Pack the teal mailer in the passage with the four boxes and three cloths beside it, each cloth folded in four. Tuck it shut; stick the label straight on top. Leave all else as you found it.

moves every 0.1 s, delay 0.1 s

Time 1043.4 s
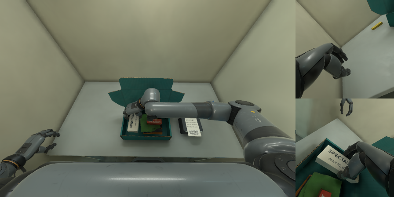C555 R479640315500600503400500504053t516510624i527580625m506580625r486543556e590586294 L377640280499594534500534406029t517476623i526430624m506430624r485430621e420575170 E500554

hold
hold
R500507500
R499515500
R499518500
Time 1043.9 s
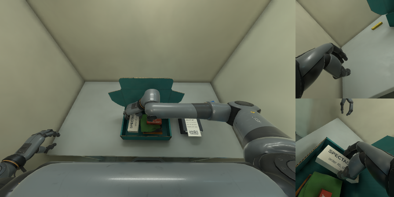C555 R479642315500600503400500504053t516510624i527580625m506580625r486543556e590586294 L377640280499594534500534406029t517476623i526430624m506430624r485430621e420575171 E500554

R500518499
R500518499
R500517500501500500500
R500518500
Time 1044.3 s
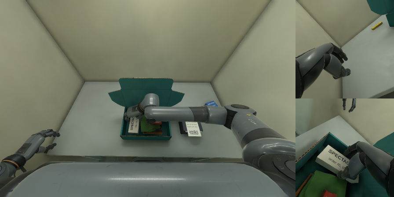C555 R479650315500600503400500504053t516510624i527580625m506580625r486543556e589590292 L376640280499594534500534406029t517476623i526430624m506430624r485430621e420575171 E500554

R499517500
R499512500
R500509500
R500507499
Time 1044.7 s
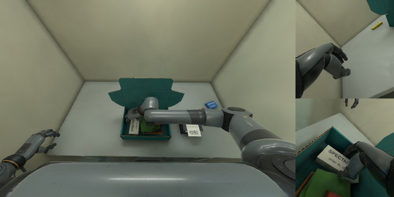C555 R479657315500600504400500504053t516510624i527580625m506580625r486543556e588593291 L376640280499594534500534406029t517476623i526430624m506430624r485430621e420575170 E500554

R500506499
R500506500t503532493i499483497m500482495
R500506500
R501506500
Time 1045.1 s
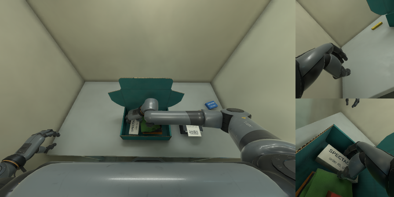C555 R479659315499600504400499504053t516510624i526579624m506579625r486543556e587594290 L376640280499594534500534406029t517476623i526430624m506430624r485430621e420575171 E500554

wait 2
R501502500
R501500500
R501500500
Rt503533494
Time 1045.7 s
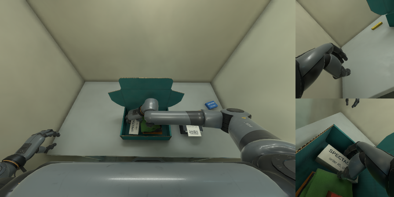C555 R479659315499600504400499504053t516510623i526579624m506579625r486543556e587594290 L376640280499594534500534406029t517476623i526430624m506430624r485430621e420575171 E500554

R502500500t502525497i499490499m500489497r500499502
Rt501509500i500500501m500500499r500497506
Rt501498500i501508500m500508500r500499506
R501499500t501496500i501508500m500508500r500498507
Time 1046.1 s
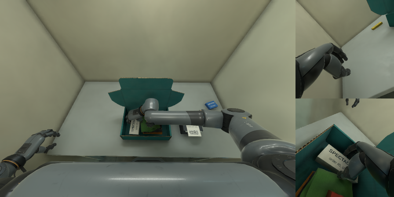C555 R479659315500600504400499504055t516509623i527581625m506581625r487541560e588594290 L376640280499594534500534406029t517476623i526430624m506430624r485430621e420575171 E500554

R500493500i501507500m500507500r500500506
R500486500i500503500m500505500r500499504
R500482499m500504500
R500482499i500499500
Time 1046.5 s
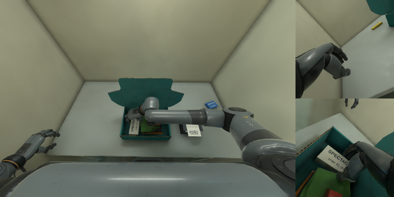C555 R479655315500600504400500504066t517506623i527588625m506589625r487540567e588592290 L376640280499594534500534406029t517476623i526430624m506430624r485430621e420575170 E500554

R500483500m500499500
R501482500m500498500
R505479498t500501500
R509476497
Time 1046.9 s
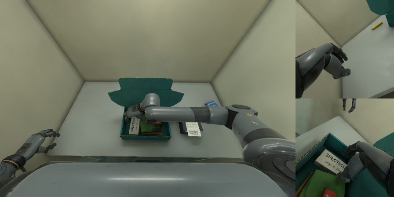C555 R480647315500600504400500504066t517505623i527588625m506589625r487540567e590590292 L377640280499594534500534406029t517476623i526430624m506430624r485430621e420575170 E500554

R511474496m500499500
R511476497e513484502
R507485498
hold
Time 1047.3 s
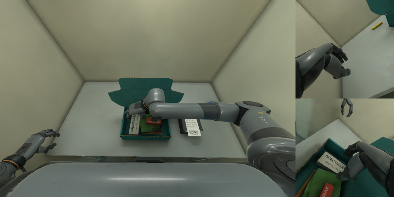C555 R484637314500600504400500504065t517506623i527588625m506588625r487540567e595584292 L376640280499594534500534406029t517476623i526430624m506430624r485430621e420575171 E500554

hold
hold
Re498508496
Re496524486
